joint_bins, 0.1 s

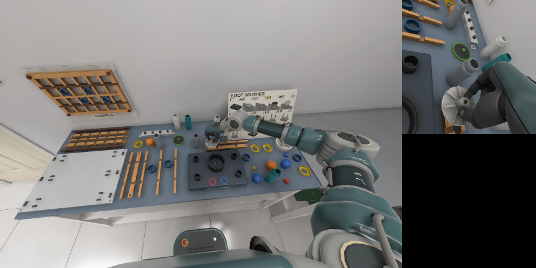R joints 65 49 -87 94 79 -39 -13, 553 -108 128, 1 0 -100, 57 82 0, 5, tips 16 33 125, 15 61 126, 7 45 65, -10 42 58, -21 41 52. Torso joints 791. Base. Camera 129 -11 726, 62 -6 -78, -9 -100 0

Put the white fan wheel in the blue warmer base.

128 137 126 143 123 128 133 0 128 128 128 128 128 128 128 128 128 128 128 128 128 128 128 128 128 128 128
